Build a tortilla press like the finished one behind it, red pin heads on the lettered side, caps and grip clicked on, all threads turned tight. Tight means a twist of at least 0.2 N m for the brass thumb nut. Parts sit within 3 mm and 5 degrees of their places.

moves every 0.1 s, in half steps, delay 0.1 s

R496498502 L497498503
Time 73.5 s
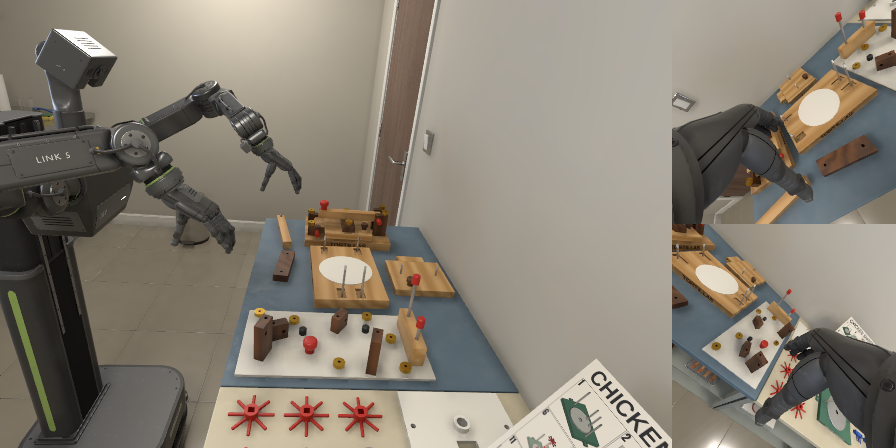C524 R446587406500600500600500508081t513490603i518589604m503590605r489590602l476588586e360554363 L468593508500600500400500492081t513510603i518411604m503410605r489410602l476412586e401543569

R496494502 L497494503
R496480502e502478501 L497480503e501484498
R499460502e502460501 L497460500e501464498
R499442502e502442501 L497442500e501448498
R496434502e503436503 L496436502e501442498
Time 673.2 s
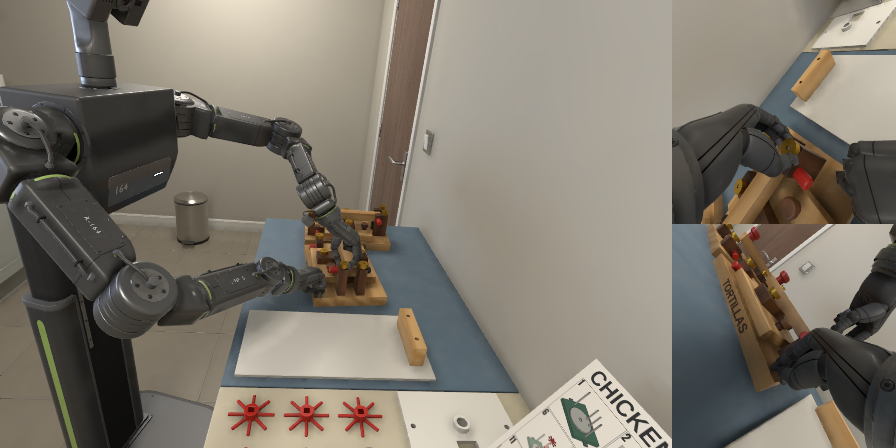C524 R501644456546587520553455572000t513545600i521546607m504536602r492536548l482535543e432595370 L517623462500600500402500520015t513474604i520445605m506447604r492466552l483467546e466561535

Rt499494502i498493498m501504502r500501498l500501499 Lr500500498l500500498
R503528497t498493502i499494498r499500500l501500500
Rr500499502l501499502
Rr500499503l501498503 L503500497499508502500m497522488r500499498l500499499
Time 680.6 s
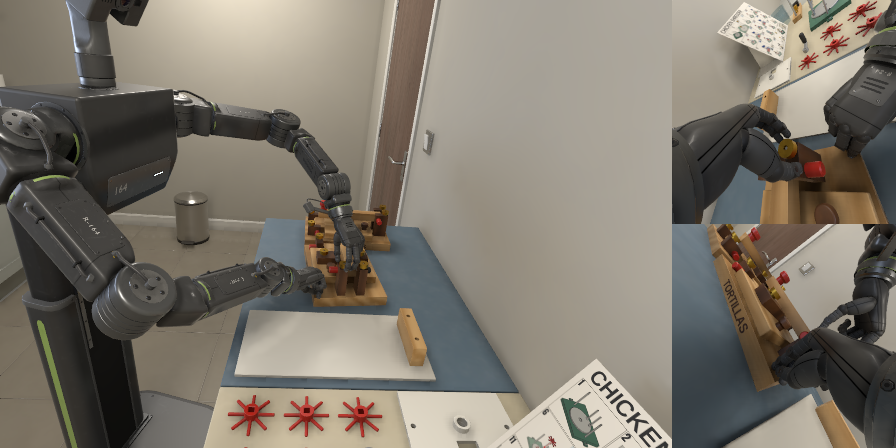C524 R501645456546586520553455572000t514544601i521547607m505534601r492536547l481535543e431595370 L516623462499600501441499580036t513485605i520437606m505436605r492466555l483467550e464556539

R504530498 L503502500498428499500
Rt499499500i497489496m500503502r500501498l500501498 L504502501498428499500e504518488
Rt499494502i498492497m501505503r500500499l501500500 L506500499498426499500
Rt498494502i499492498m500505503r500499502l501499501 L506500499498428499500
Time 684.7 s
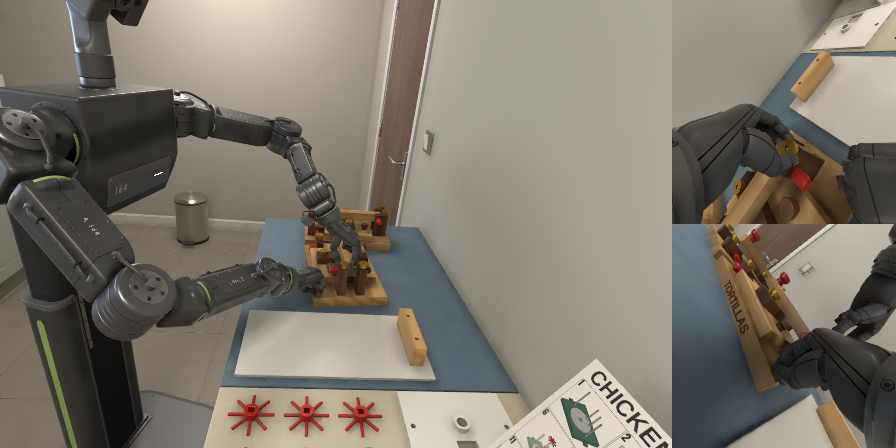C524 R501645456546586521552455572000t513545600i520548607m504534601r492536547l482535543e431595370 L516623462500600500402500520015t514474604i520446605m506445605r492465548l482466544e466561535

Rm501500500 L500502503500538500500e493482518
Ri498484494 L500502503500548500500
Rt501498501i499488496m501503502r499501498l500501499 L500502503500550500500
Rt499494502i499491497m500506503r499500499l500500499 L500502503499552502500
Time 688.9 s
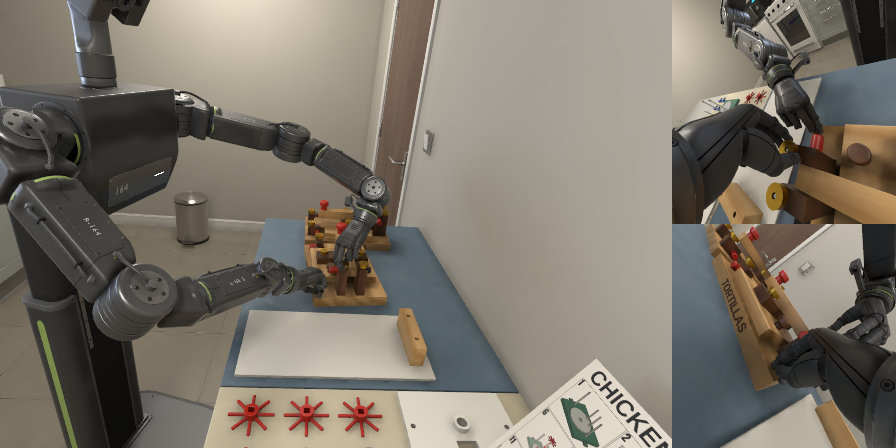C524 R502644455546586521553455572000t515544601i522548607m505535602r492536548l482535544e431595370 L517623462500600500559500581015t516474604i519447605m505447605r492465548l482466543e473560517

Rt499502499i496487496m500502501
Rt498497501i497490497m500504502r500501498l500501499
Rt498493502i498492498m500505504r499500500l501500500 L497502503500504500500
Rt499497501i498490497m500504502r500499502l501499502 L497502503500514500500e505490484
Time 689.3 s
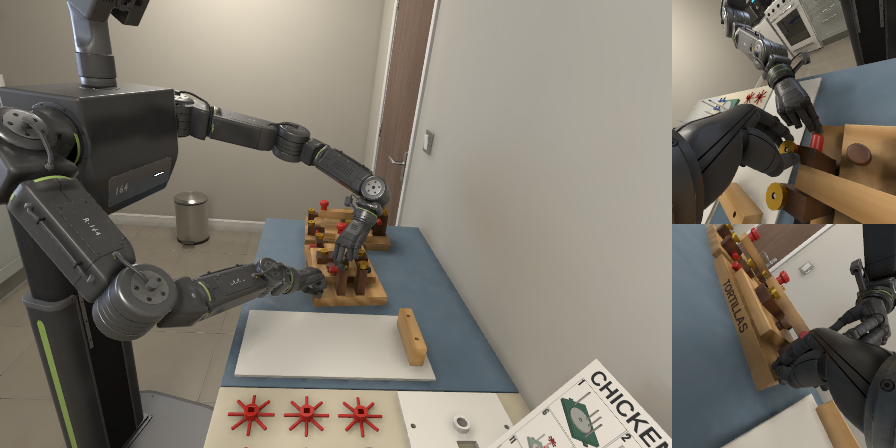C524 R501645456546586521553455572000t514544601i521548607m505535601r492536547l481535543e431595370 L517623462500600500559500581015t515474604i520447605m504447605r492465547l482465543e473561517

Rt500505497i497486495m500501500 L497502503502522501500t501456469i495525488r499499500
Rt500509496i496485494m500499499r500500501l500500501 L497500503500528503500e514482460
R501530498t500508496r500501499l500501499 L497502503500528503500e513476459
Rr500501498 Lt503455469i495523489
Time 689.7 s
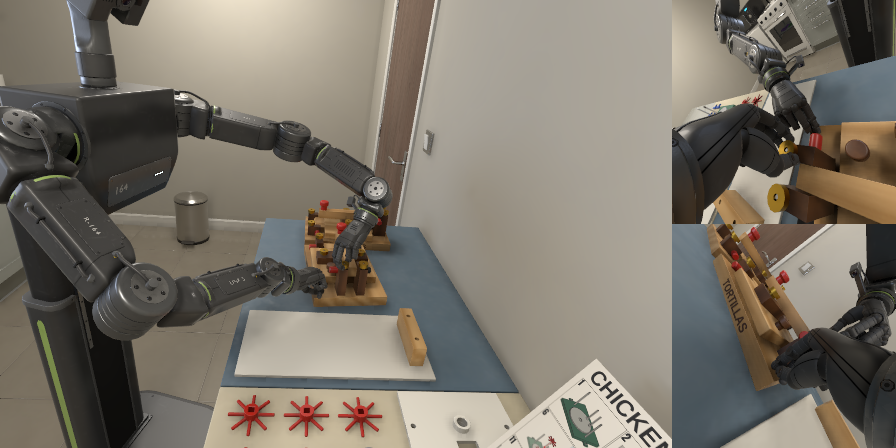C524 R501644456546586520553455572000t514544601i522548607m504535601r492535549l482534545e431595370 L517623462500600500565500576015t514475604i521448605m504447605r491464547l482465543e474559514

L500500500i495517491m500526484
Rl500500499
Li497519490
hold
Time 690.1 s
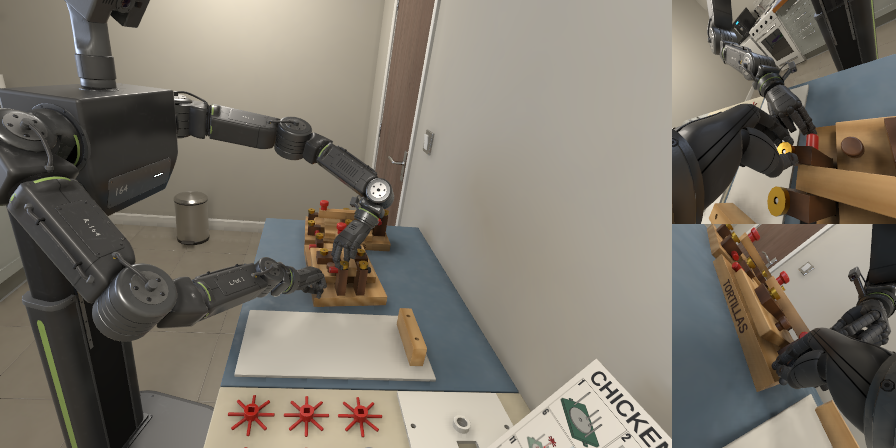C524 R501645456546586520553455572000t514545601i521548607m504535601r492536547l482535543e431595369 L516623463499600500571500570013t513473604i518451604m503445605r491464547l482465543e475557511

Rt500505498i496485495r500500499 L503502500
Rt499496502i498490497m501504503r500501498l500501499 L503502500500500500500t503457470m501527483
Rt499493502i499492498m500505503r499500500l501500500
Rt499493502m500506504r500499502l501499502
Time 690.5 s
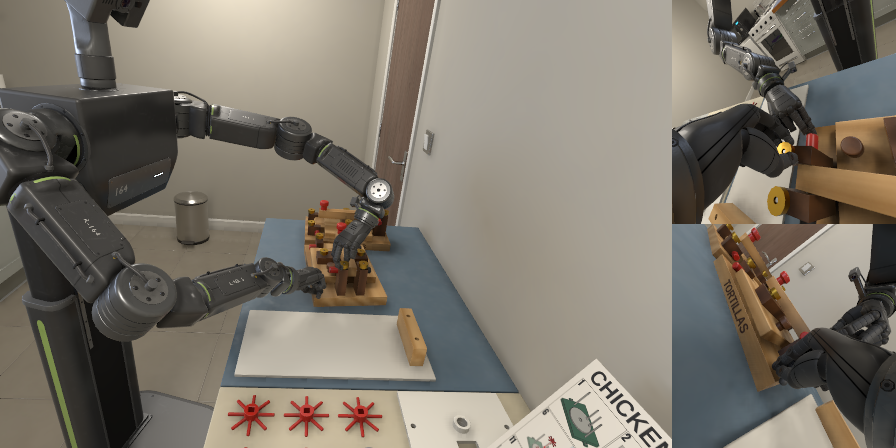C524 R501645456546586520553455572000t514544601i520548607m504534601r492536547l481535542e431595369 L516623463499600500571500570012t513473603i520451604m503445605r491464547l482465543e475557511

Rt498494501m500505503r500498504l501499503
Rt499501499i498489496m500502501 L501500498t499475489i498510496m501515493
Rt500507496i497486495m500499499r500500501 L503500497t500501500i500501500m500501500
Rt500508496i496485494r500501499l500500499 Li500499500m500499500
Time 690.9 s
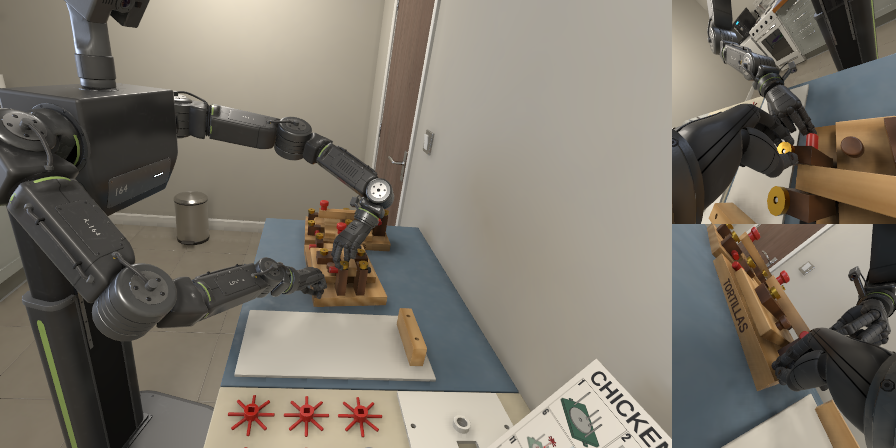C524 R501645455546586520553455572000t514542601i521548607m504535602r492535550l482534545e431595369 L516623463499600500571500570013t513473604i520451604m503445605r491464547l482465543e475557511

Rt500508497i495484494r500501498 L503500497501502498500t500501500i500499500m500498500
Rt500506498l500501498 Li499498500m500498500
Rr500501498 Lt499501499i499498500m500498500
Lt499508500i500490500m501492500r500502502l500501503
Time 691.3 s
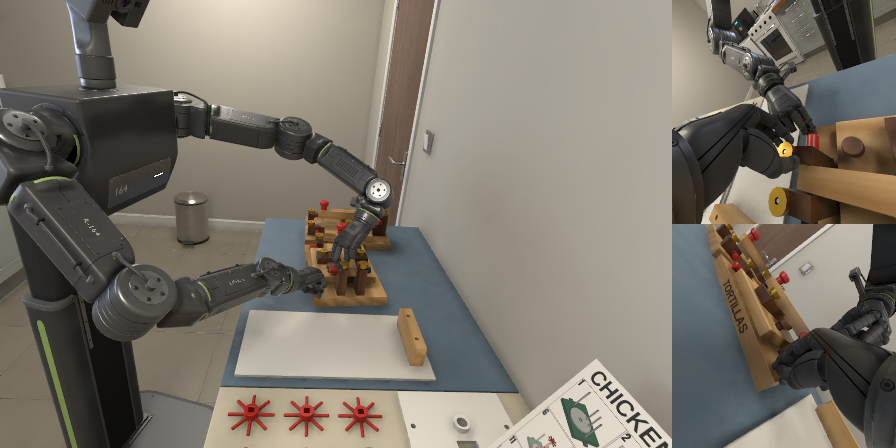C524 R501645456546586521553455572000t514545600i521548607m504534601r492536548l482535544e431595369 L516623463500600500572500570019t514477604i520449605m503443606r491464547l482465543e475556511

Lt499511500i500486500m502492500r500502503
Rt500503499i497486495m500501501r500500499l500500499 Lt499509500m502496499r500502506l501502505
Rt499494502i498490497m501505503r500501498l500501499 Lt500503500i500496500l500500503
Rt499493502i499491497r500499500l500500501 Lt500499501m501501500l500500502
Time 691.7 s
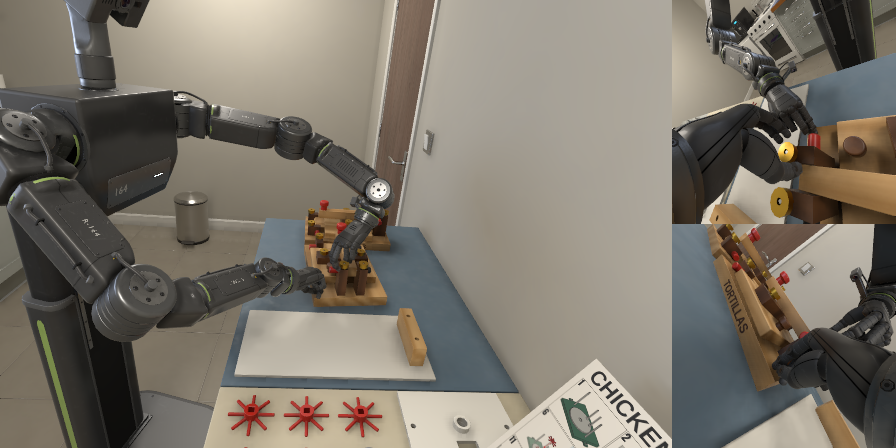C524 R501645456546586521552455572000t514545600i521549607m504535601r492536547l482535543e431595369 L516623462500600501572499570038t513486604i520436605m504435605r491466551l482466546e475556511

Ri499491498r500499502l501499502 Lr500500502l500500501
Rr500499503l501498503 Ll500500501
Rt498498501i498489497m500503502r500499503 Lt500499500r500500502
Rt499505498i496485495m500500501 Ll501500501
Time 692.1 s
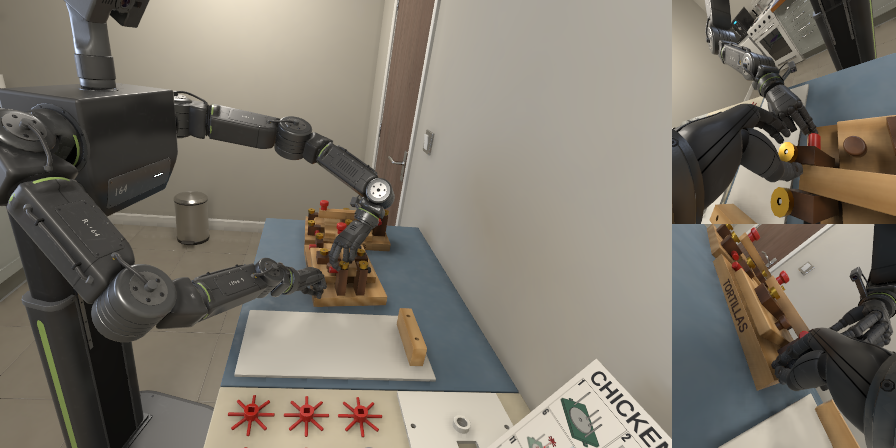C524 R501645455546586521553455572000t515542601i522549607m505536602r492536548l482534544e431595369 L516623462500600501572499570037t513486605i520436605m505436605r491466554l481467548e475556511

Rt500509496i495483494m500498499r500500499l500500499 L502502504
Rl500501499
Rl500501499 L503502503
Ri496484494r500501499l500501499 Ll500501501
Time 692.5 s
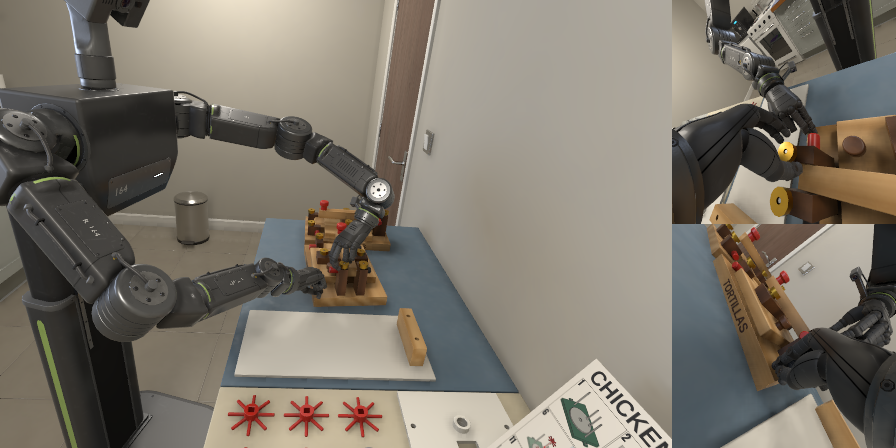C524 R501645455546586520553455572000t515544601i521549607m505534601r492535549l482534544e431595369 L516623462500600501572499570036t513485605i520436605m505436605r491466556l482467549e475556511

Rr500501499
hold
Rl500500499 L502502501499496502500
Rt499504499i497486495m500501501r499501498 L503502503499478502500
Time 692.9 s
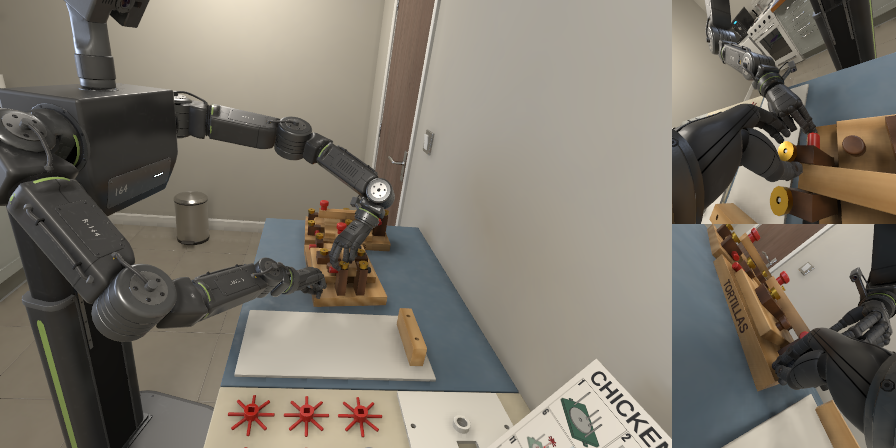C524 R501645456546586521552455572000t515544601i521549607m505534601r492536548l482535543e431595369 L516623462500600501572499570036t513485605i520436605m505436605r491466556l482467550e475556510

Rt498495502i498490497m500505503l500501498 L503502503500456500500e489486548
Rt498494502i499491498r500499500l501500500 L503502503500438500500
Rr500499502l501499502 L503500503500430500500
Rt499500499i497488496m500502501r500499503l501499503 L502500501497428500500e479476570
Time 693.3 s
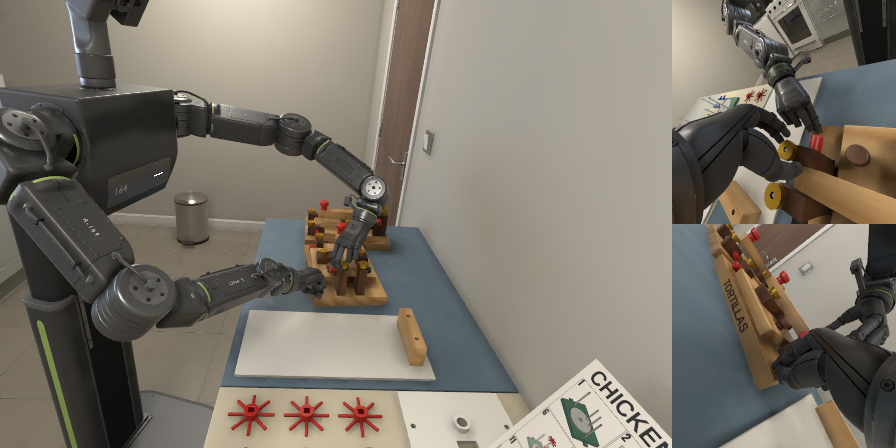C524 R501645455546586520553455572000t515543601i522549607m505536602r491536547l482535542e431595369 L517623462500600501553499585036t513485605i520436605m505436605r491466556l482468550e474555516

Rt500507497i496484495m500499499 L502500501497428500500
Rt500509496i496484494m500498499r500500499l500501500 L500502500497428500500
Rl500500499 L500502500499428502500
L500500500500428500500
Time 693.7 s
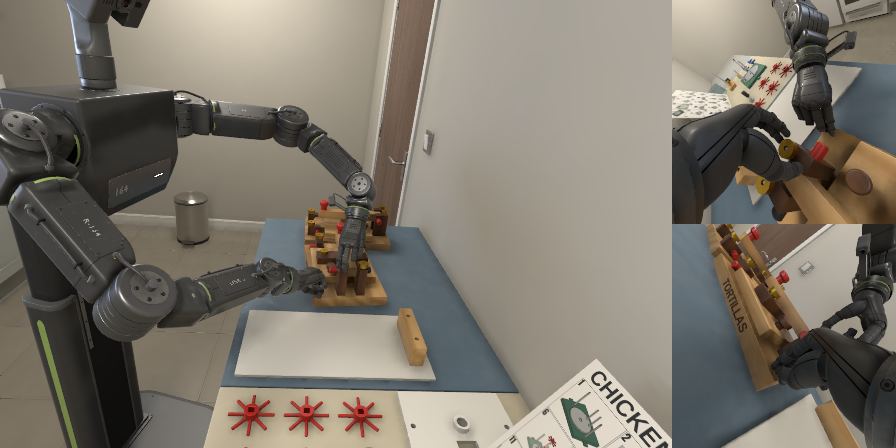C524 R502645455546586520553455572000t515544601i522548607m505534601r491536548l482535544e432595369 L517623462500600500514500599036t513485605i520436605m505436605r491466556l482468550e471551527

Rl500500499 L502500501500428500500
Rr500501499 L502500501500428500500
L502502501498430499500e496450505
L501502498498434499500e500442490
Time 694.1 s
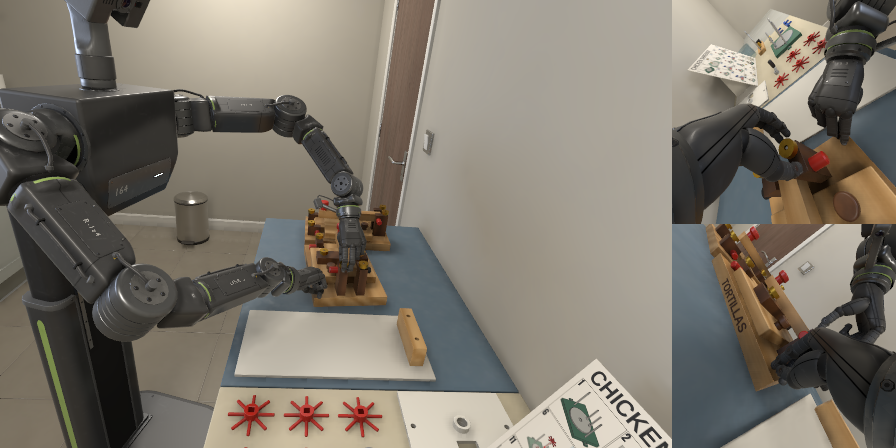C524 R502644455546586520553455572000t515545600i523548607m505535601r492536547l481535543e432595369 L517624462500600501473499596036t513485605i520436605m505436605r491466556l482468550e469545532

Rt499503498i495486495m500501500l500501499 L501502498498438499500e508428465
Rt498495502i496491497m500505502r500501499 L500500500499442502500e511420449
R501530498t498494503m500505503r500500501l501500500 L497500500497448503500
Ri498491497r500499502l501499502 L498500499497452503500
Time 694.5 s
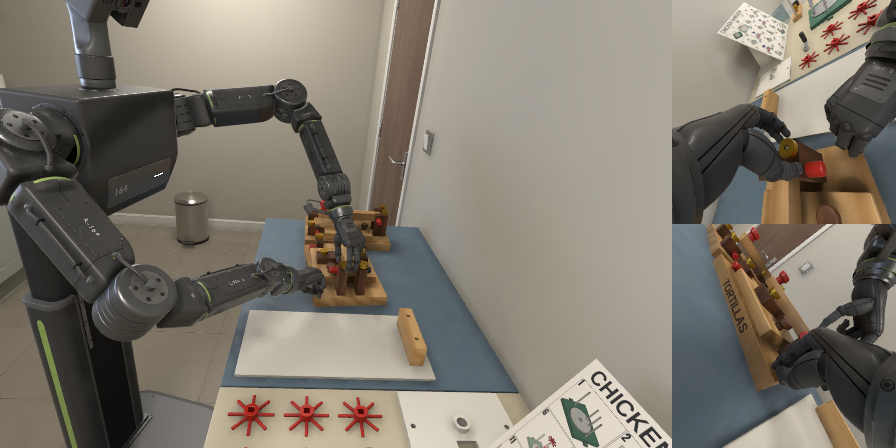C524 R501645456546586521553455572000t514543601i521549607m504535601r492537546l481536542e431595369 L517624462500600501442499581036t513485605i520436605m505436605r491466556l482468550e470534528

Rt499498501i498489496m501503502r500498503l501498503 L503500500497458500500
Rt499503498i497485495m501500500 L507500504
R504530498t500508496i496483494m500498499l500500501 L507500504500486497500
Rr500501499l500501499
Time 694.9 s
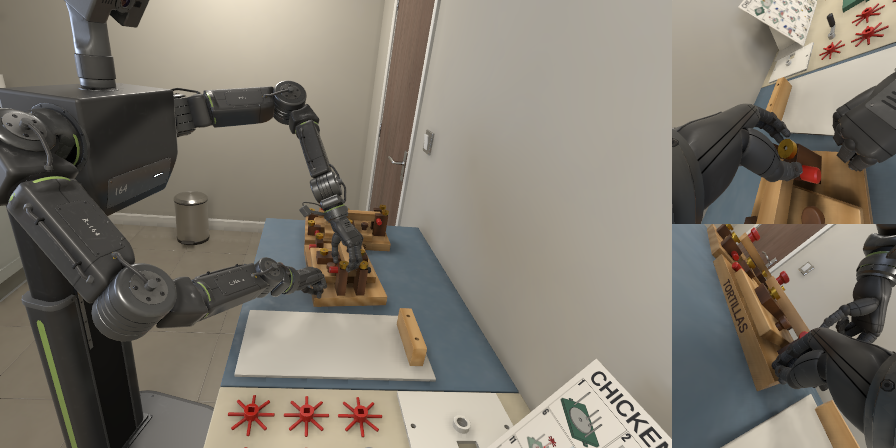C524 R501645456546586520553455572000t515543601i521549607m505536602r492535549l482534545e431595369 L516623462500600500426500567036t513485605i520436605m505436605r491466556l482468550e469536530

Rr500501498 L503500500500498500500
Rl500501498
hold
Lt500497500i500501501m500503500
Rr500500499 Lt500494500i500504501m500505500e498506506
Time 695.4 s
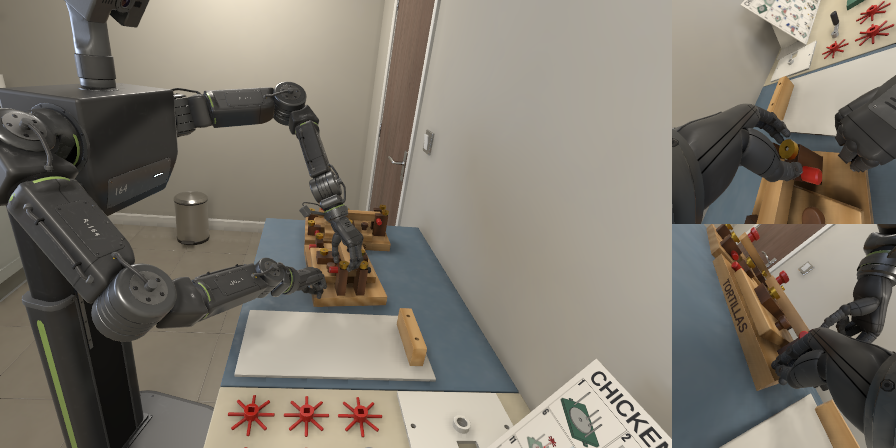C524 R501645455546586521553455572000t515545601i522549607m505535602r492536548l482535543e431595369 L516623462500600500425500566036t513485605i520436605m505436605r491466556l482468550e469536531

Rt499500500i496487496m500502501r500501498l500501499 L502502501500502500500m500505500e497514510
Rt498494502i497490497m500505503r500501499l500500499 Lt500495500i500506500m500505500e497516510
Ri498490497r500500501l501499501 L502502501500500500500t500495500i500507500m500505500
Rt499497501i498489497m500504502r500499503l501498503 Lt500495500i500507500m500505500e497516510
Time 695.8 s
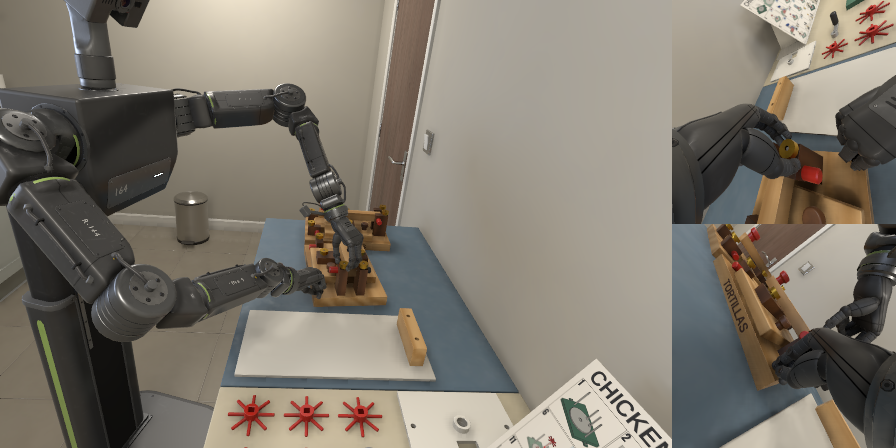C524 R501645455546586521553455572000t514544601i521549607m504535602r492537546l481536542e431596369 L516623462500600500426500567026t513479605i520440606m505442605r491466556l482468550e469538532

Rt499503498i497487495m500501500 Lt500495500m500501500
Rt500508496i496484494m500498499l500500501 Lt501492498i499506498m500505498e496516512
Rr500500499l500501499 Lt503472488i498515494m499514493r500500498l500499498
Lt506457474i496524489m499523488l501500498e496514507
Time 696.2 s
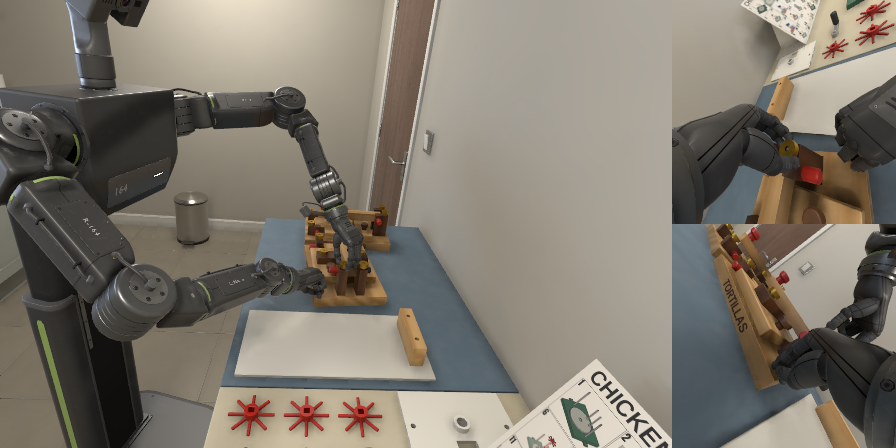C524 R501645455546586521553455572000t515544601i522549607m504535601r492536549l482534545e431595369 L517623462500600500425500566020t513477605i520444606m505444606r491466556l482468550e468540533

Rr499501498 Lt508454467i496527487m499525486r500500497l501500498e498514506
Rl500500499 Lt509454467i493527487m499525486l501500498e496516507
Lt511455467i491522489m500526485r500500498
R500530500 Li493525488r500500498l500500498e498512506
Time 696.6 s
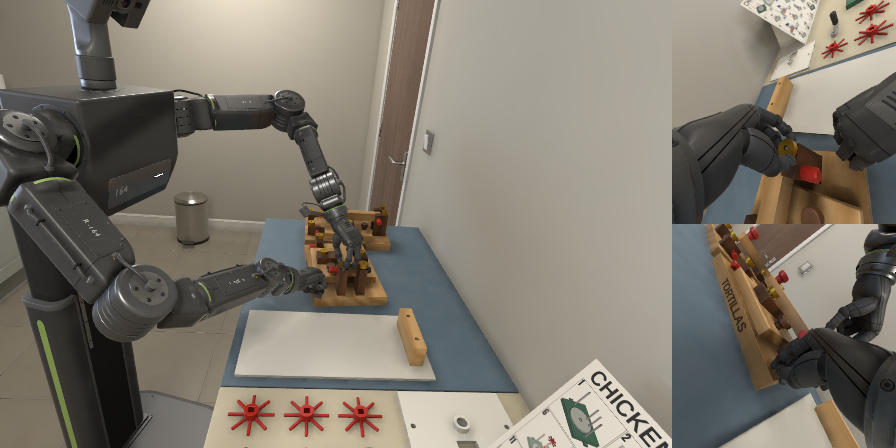C524 R502644455546586520553455572000t515545600i523548607m504535602r491536547l482535543e432596369 L516624462500600500425500567013t509473604i523449605m504445605r491467553l482467548e468542534

Rt499503499i494485495m500501500r500500499l500501499 Lm500528484r500500498l500500498
Rt498495502i496490497m500504502r500501498
Rt498494503i497491497m501505503r501500500l501500500 Lt513455467i494526486r500500498l500499498
Rr500499502l501499502
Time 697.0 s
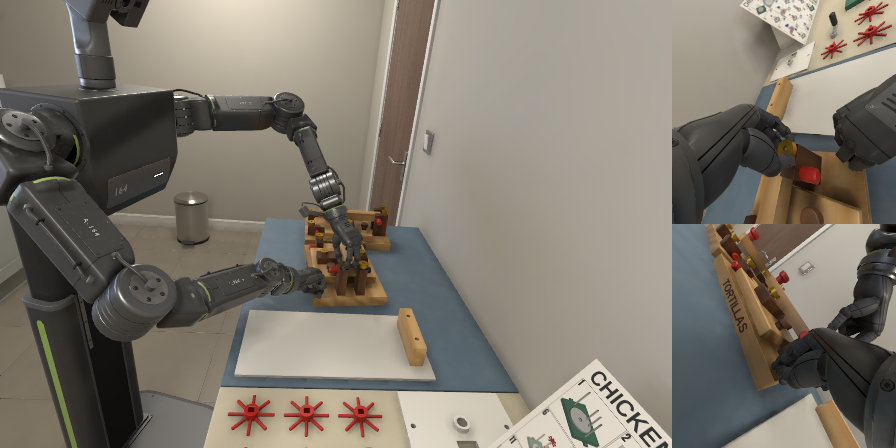C524 R501645455546586520553455572000t514544601i521549607m504535601r491537546l481536542e431595369 L516623462500600500426500567014t509473604i522448605m503445605r492467551l482467545e467544535

Rt499497501i498489497m501504502r500498504l501498503
R504530498t499503498i496486495m500501500 Lt508471486i496515494m501517492
Rt500508496i495483494m500498499r500500501l500500501 Lt501497500i499501500m500502500r500500501l500500501
Rr500501498l500501499 Lt500501500i499499500m500499500
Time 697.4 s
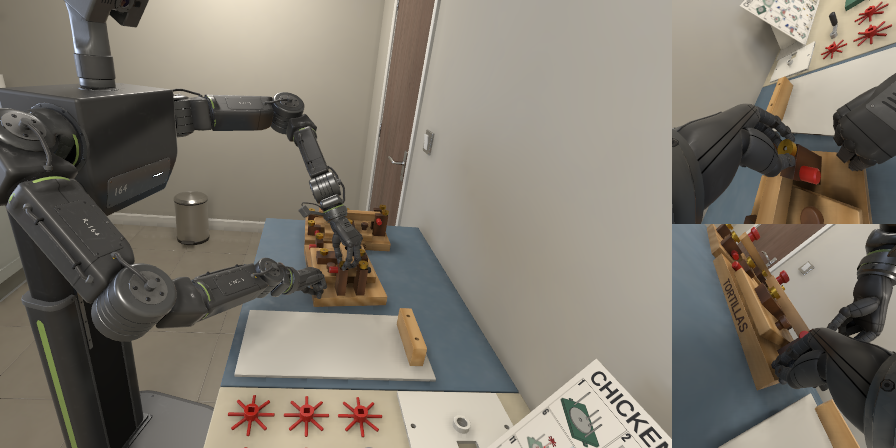C524 R501645455546586520553455572000t515543601i522549607m505536602r492535549l482534545e431595369 L516623462500600500426500567014t509473604i522448605m503445605r492467549l482466544e467544535

Lt500501500i499498500m500499500
Rl500501498 Lt500501499i499498499m500498499
R507530498t499505497i498484494m500501500 Lt500502500i499498500m500498500
Lt501509500i499494500m501492500r500500502l500500501
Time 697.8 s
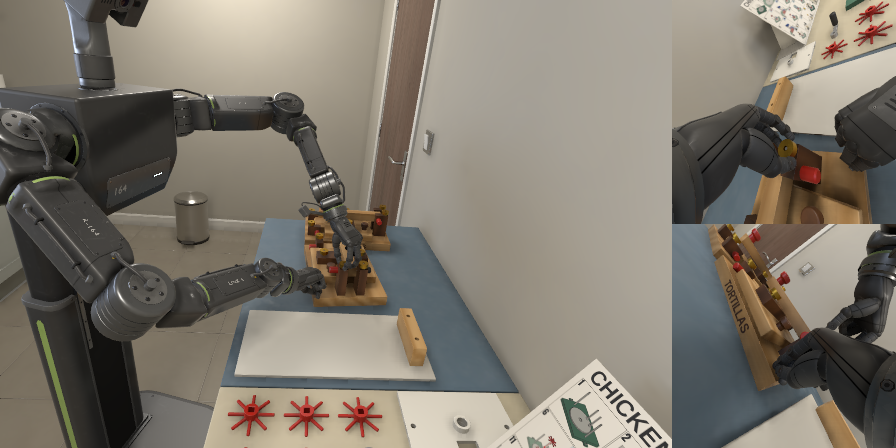C524 R501645456546586521552455572000t515544601i520549607m505534601r492536548l482535544e431595369 L516623462500600500425500567020t509476604i523444606m502442606r492467550l482466545e467544535

Rt500507496i497484494m499500500 Lt502509500i499492500m502493500r500499503
Ri495484494m500499500 Lt503506500i498494499m502497499l500500501
Rm500499500 Li499498500m502501500r500499503l500500501
Rr500500499 Li499501500m501502500r500500502l500500501
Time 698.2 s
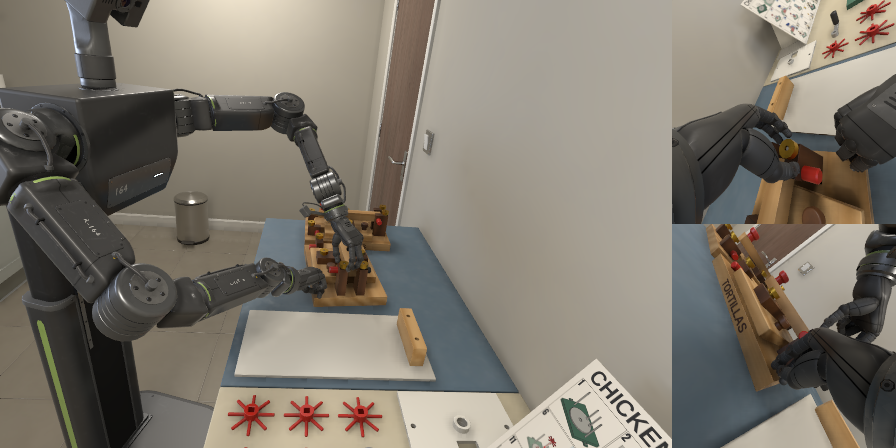C524 R501644456546586521553455572000t514545600i522548607m504535601r492536548l482535543e431595369 L517623462500600500425500566035t511484604i521437605m504436605r492466553l482466546e467544535

R503530497t500506497 Ll500500501
Lt501499500r500500501l500500501
Rt499499501i497487496m500502502r500501499l500501499 L504502498r500500501l500500501
Rt498493503i498490497m501505503l500500499 Ll500500501
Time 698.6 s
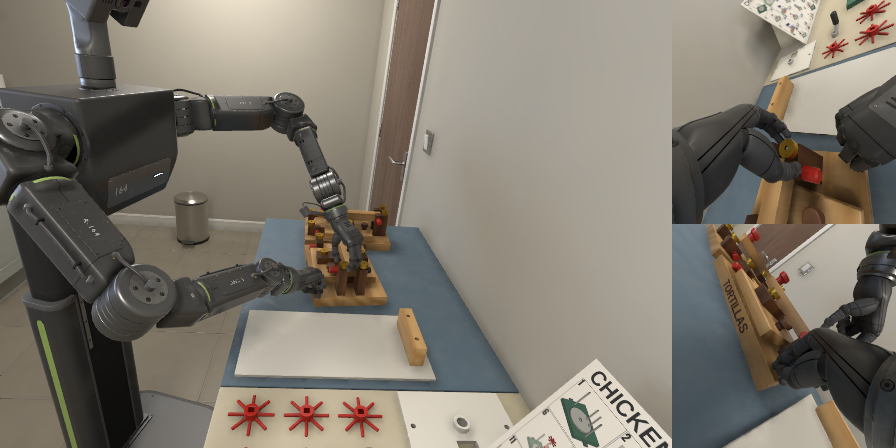C524 R501645456546586521553455572000t515545600i521549607m504534601r492536547l481535543e431595369 L516623462500600500425500566034t512484604i520438605m505437605r492466555l481466547e467544535

R504528498r500500501l501499501 L503502500l501501503
R504528498t499497501r500499503l501498503
Rt499503499i497486496m500501501
Rt500508496i496484494m500499499r500500501l500500501
